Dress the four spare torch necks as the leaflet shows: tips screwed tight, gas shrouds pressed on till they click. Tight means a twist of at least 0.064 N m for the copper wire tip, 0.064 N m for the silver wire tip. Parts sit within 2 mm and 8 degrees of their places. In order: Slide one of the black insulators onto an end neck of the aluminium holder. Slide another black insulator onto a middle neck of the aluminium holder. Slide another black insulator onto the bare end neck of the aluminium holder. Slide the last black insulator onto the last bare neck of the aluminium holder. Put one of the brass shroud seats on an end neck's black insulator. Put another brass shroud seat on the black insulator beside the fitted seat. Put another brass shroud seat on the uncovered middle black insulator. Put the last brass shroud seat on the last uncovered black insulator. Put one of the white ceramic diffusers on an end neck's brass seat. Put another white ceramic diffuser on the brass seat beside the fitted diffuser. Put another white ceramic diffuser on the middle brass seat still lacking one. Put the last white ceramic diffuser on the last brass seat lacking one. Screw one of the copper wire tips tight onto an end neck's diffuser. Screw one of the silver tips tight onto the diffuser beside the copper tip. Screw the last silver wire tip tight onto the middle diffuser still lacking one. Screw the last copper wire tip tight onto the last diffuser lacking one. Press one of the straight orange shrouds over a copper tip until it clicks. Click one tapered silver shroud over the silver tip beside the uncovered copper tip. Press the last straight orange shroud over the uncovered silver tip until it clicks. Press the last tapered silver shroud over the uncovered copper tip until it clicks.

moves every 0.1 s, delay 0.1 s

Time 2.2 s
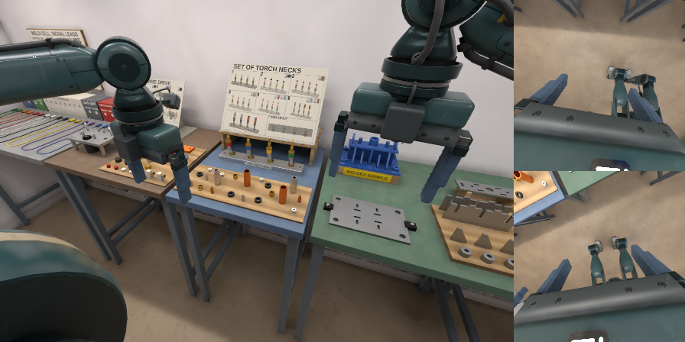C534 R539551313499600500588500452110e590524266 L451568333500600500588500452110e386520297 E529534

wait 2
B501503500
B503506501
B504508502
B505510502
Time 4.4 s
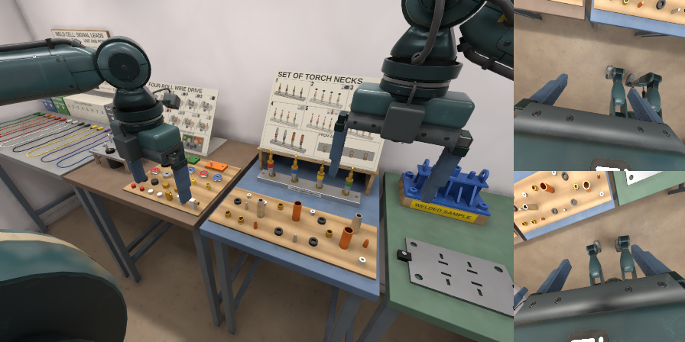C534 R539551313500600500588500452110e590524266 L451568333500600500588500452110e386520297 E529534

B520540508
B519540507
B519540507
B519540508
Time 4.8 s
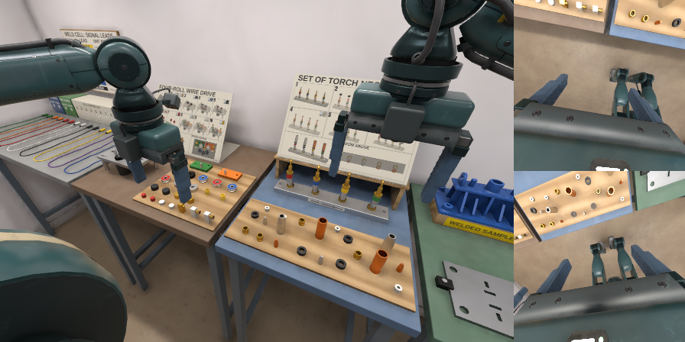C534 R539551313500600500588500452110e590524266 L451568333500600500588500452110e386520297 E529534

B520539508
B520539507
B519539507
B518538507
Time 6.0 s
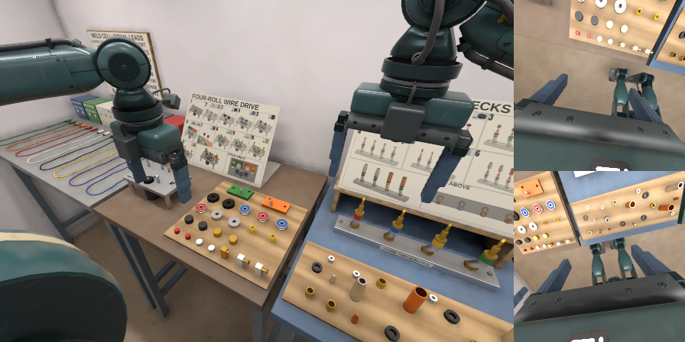C534 R539551313500600500588500452110e591524264 L451568333500600500588500452110e387520295 E529534

B512524504
B511522504
B510520504
B509518503
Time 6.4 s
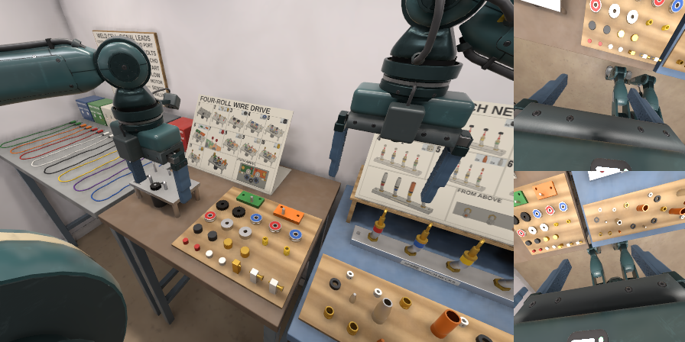C534 R539551313500600500588500452110e590524265 L451568333500600500588500452110e386520297 E529534

B508515503
B506513503
B505510502
B504507501
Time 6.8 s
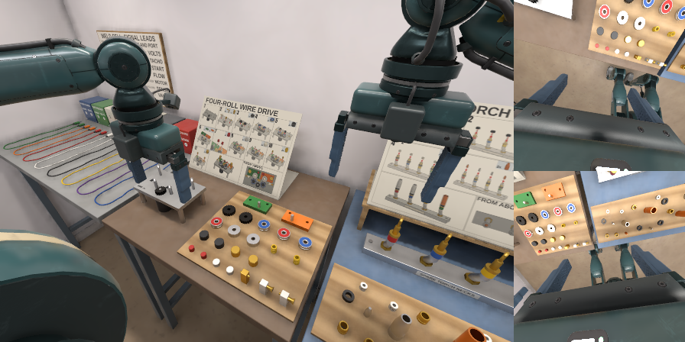C534 R539551313500600500588500452110e590524265 L451568333500600500588500452110e386520297 E529534

B502505501
hold
hold
hold
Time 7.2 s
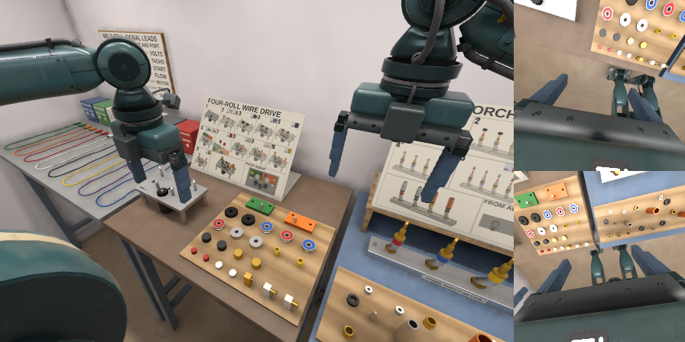C534 R539551313500600500588500452110e590524266 L451568333500600500588500452110e386520297 E529534

hold
hold
hold
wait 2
E487502
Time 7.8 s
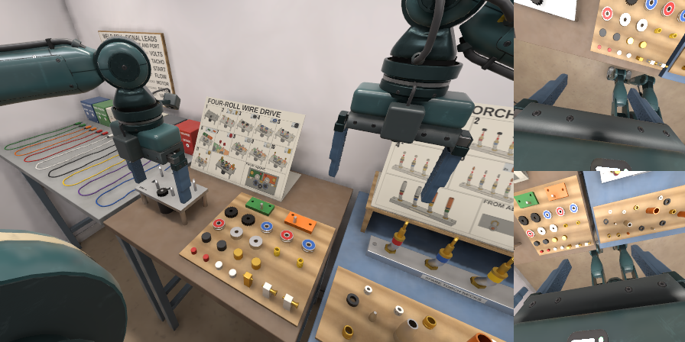C534 R539551313500600500588500452110e590524266 L451568333500600500588500452110e386520297 E529534

E461505
E427510
E396514
E375517
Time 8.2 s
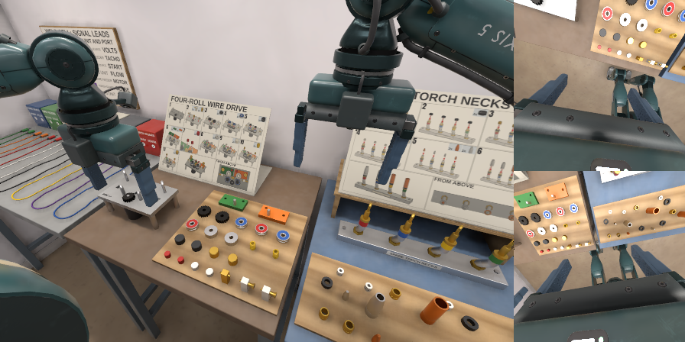C536 R516551321500600500597500475110e577523288 L426567318500600500597500475110e372519267 E515536

E367517
E375516
E397514
E431509
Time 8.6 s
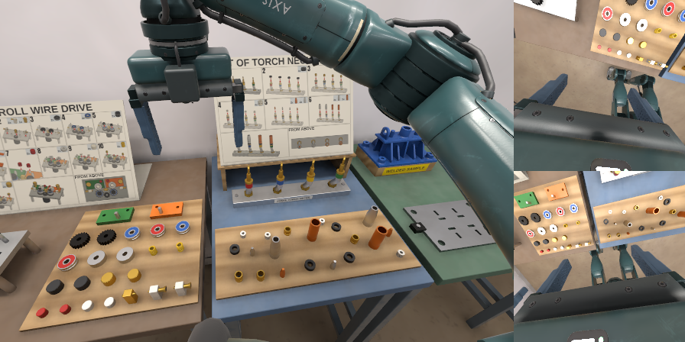C540 R469549319500600500597500524110e538522319 L391566274500600500597500524110e367518204 E486540

hold
hold
hold
hold
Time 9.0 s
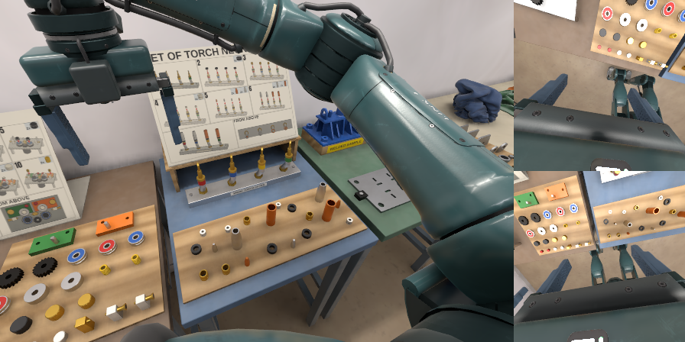C541 R453549313500600500591500541110e521521325 L384565255500600500591500541110e373517181 E476541

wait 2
R500502500500500500460
R501511501500500500460e505500502
R503523503500500500460e510501504
R504536505500499500460e514502505
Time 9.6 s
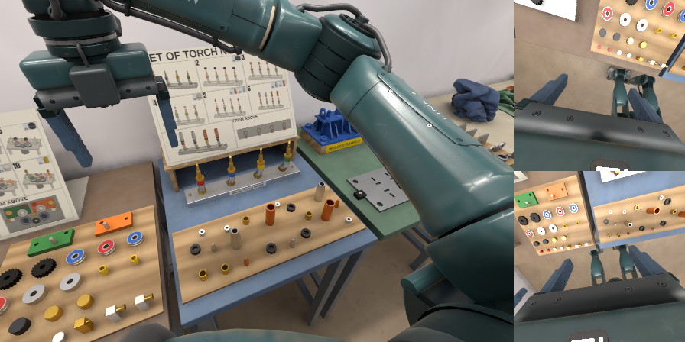C541 R453552314500600500591500541093e524522326 L384565255500600500591500541110e373517181 E476541

R504547506500498500460e513509506
R505551506500498500462e512521508
R505551506500497500500
R505551505500496500500
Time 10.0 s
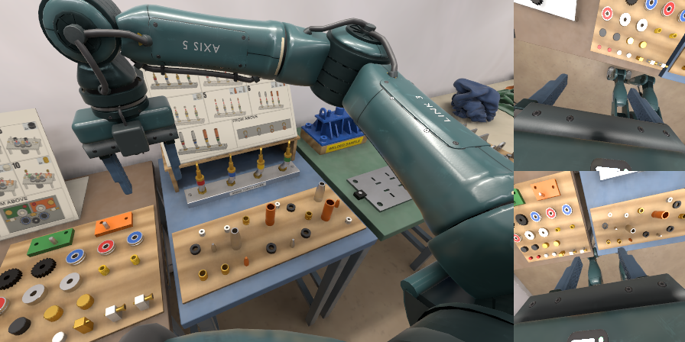C541 R455572316500600500590500544057e528529329 L384565255500600500591500541110e373517181 E476541

R505551505500496500500
R504551505500496500500
R504551506500496500500
R505551506500497500500
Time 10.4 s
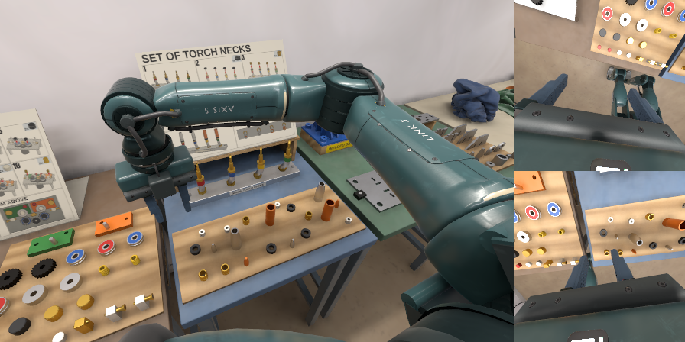C541 R457595318500600500587500549041e531541331 L384565255500600500591500541110e373517181 E476541

R505550505500497500500
R504546504500497500500
R503540504501498500500
R502530503
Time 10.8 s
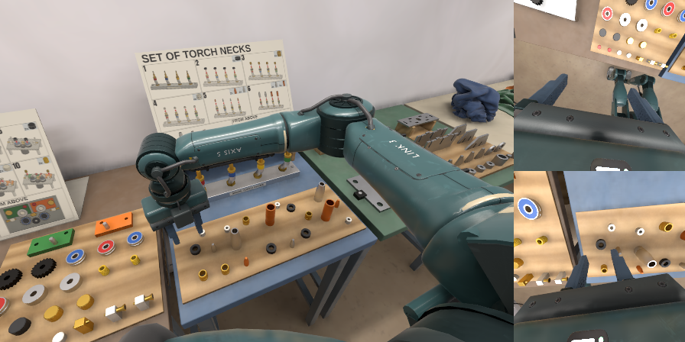C541 R459616319501600499585500553041e532551330 L384565255500600500591500541110e373517181 E476541

R502520502500499500500
R501509501
hold
hold
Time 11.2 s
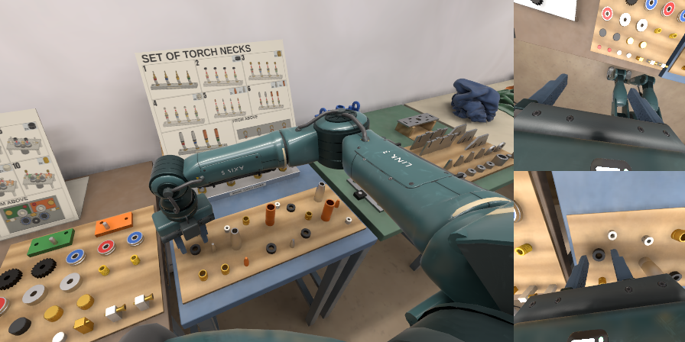C541 R460623320501600500584500554041e532554330 L384565255500600500591500541110e373517181 E476541

R500503498500500501500
R500507497
R500508498
R500506499
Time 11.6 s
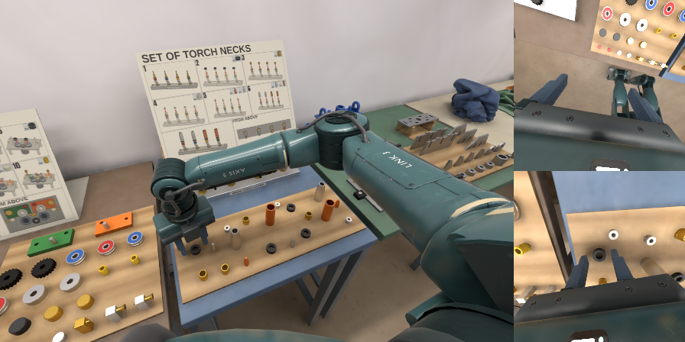C541 R460625319500600500584500554041e533555330 L384565255500600500591500541110e373517181 E476541

R500506500
R500506500
hold
hold
